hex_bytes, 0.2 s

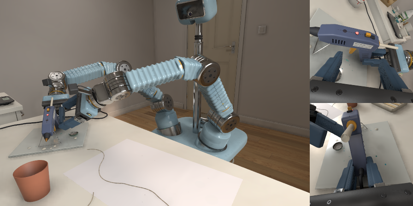R -377 251 650, 26 56 -79, -95 0 -31, 25. L -311 208 604, -87 46 18, -14 -59 80, 78. Camera 1033, -1 28 96, 100 4 0

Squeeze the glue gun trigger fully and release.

800800800800800800FF18008008008008008002A7
